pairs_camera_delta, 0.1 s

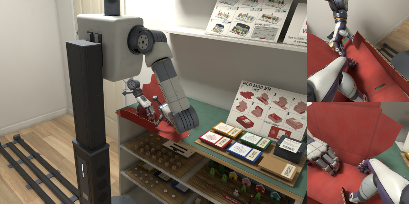R 54 126 1468, -40 65 65, 68 -27 69, 81, tips 15 0 124, 21 96 125, 4 96 125, -13 96 121, -27 94 107. L -61 98 1572, -1 92 39, -75 -26 61, 96, tips 15 12 122, 21 -105 124, 4 -106 125, -13 -107 122, -28 -104 102. Base. Camera 1590, 4 -92 -40

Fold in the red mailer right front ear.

R: position x=+1 y=+0 z=+2 rotation rx=+0.0 ry=+0.0 rz=+0.0 grip=+2 thumb thumb_x=+1 thumb_y=-2 thumb_z=+0 index index_x=+1 index_y=+0 index_z=+0 middle middle_x=+0 middle_y=-1 middle_z=+0 ring ring_x=+0 ring_y=+0 ring_z=+0 little little_x=-1 little_y=+3 little_z=-2 | L: position x=-6 y=+10 z=+7 rotation rx=+0.6 ry=-0.3 rz=+1.6 grip=-8 thumb thumb_x=-2 thumb_y=-6 thumb_z=+1 index index_x=+0 index_y=-1 index_z=+0 middle middle_x=+1 middle_y=+14 middle_z=+3 | base forward=+0 left=+0 turn_left=+0.0
